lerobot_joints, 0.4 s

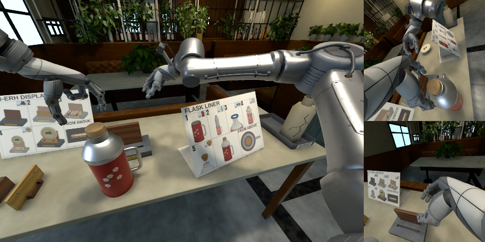R joints 101 62 -82 112 76 -40 97, 685 -21 313, -2 64 -77, 100 4 0, 40, tips 14 22 134, 26 78 135, 7 79 135, -11 43 72. L joints 138 80 -110 127 120 -46 14, 522 155 334, 0 1 -100, -62 78 1, 79, tips 11 -3 134, 26 -98 136, 6 -98 135, -11 -43 70. Torso joints 621. Base. Camera 142 -23 520, 81 -21 -55, -25 -97 0
{"right_j1.pos": 100.7, "right_j2.pos": 61.9, "right_j3.pos": -82.3, "right_j4.pos": 111.8, "right_j5.pos": 75.9, "right_j6.pos": -40.4, "right_j7.pos": 97.2, "right_grip.pos": 39, "right_thumb_x.pos": 13.9, "right_thumb_y.pos": 22.0, "right_thumb_z.pos": 133.6, "right_index_x.pos": 25.6, "right_index_y.pos": 78.2, "right_index_z.pos": 135.1, "right_middle_x.pos": 6.7, "right_middle_y.pos": 78.9, "right_middle_z.pos": 135.4, "right_ring_x.pos": -11.0, "right_ring_y.pos": 43.1, "right_ring_z.pos": 71.6, "left_j1.pos": 138.3, "left_j2.pos": 79.9, "left_j3.pos": -109.7, "left_j4.pos": 126.6, "left_j5.pos": 120.1, "left_j6.pos": -45.8, "left_j7.pos": 14.1, "left_grip.pos": 76, "left_thumb_x.pos": 10.8, "left_thumb_y.pos": -3.3, "left_thumb_z.pos": 134.1, "left_index_x.pos": 25.9, "left_index_y.pos": -98.3, "left_index_z.pos": 135.7, "left_middle_x.pos": 6.4, "left_middle_y.pos": -98.1, "left_middle_z.pos": 135.3, "left_ring_x.pos": -10.8, "left_ring_y.pos": -43.5, "left_ring_z.pos": 70.4, "t1.pos": 621.4, "forward.pos": 0.0, "left.pos": 0.0, "turn_left.pos": 0.0}

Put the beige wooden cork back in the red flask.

{"right_j1.pos": 100.7, "right_j2.pos": 61.9, "right_j3.pos": -82.3, "right_j4.pos": 111.7, "right_j5.pos": 76.0, "right_j6.pos": -40.4, "right_j7.pos": 97.1, "right_grip.pos": 39, "right_thumb_x.pos": 13.6, "right_thumb_y.pos": 21.7, "right_thumb_z.pos": 133.7, "right_index_x.pos": 25.6, "right_index_y.pos": 78.3, "right_index_z.pos": 135.1, "right_middle_x.pos": 6.7, "right_middle_y.pos": 78.4, "right_middle_z.pos": 135.2, "right_ring_x.pos": -11.0, "right_ring_y.pos": 43.1, "right_ring_z.pos": 71.7, "left_j1.pos": 142.2, "left_j2.pos": 90.0, "left_j3.pos": -107.9, "left_j4.pos": 124.9, "left_j5.pos": 127.3, "left_j6.pos": -57.1, "left_j7.pos": 5.6, "left_grip.pos": 76, "left_thumb_x.pos": 10.8, "left_thumb_y.pos": -2.9, "left_thumb_z.pos": 134.1, "left_index_x.pos": 26.0, "left_index_y.pos": -98.7, "left_index_z.pos": 135.7, "left_middle_x.pos": 6.4, "left_middle_y.pos": -98.6, "left_middle_z.pos": 135.3, "left_ring_x.pos": -10.8, "left_ring_y.pos": -43.6, "left_ring_z.pos": 70.5, "t1.pos": 621.5, "forward.pos": 0.0, "left.pos": 0.0, "turn_left.pos": 0.0}
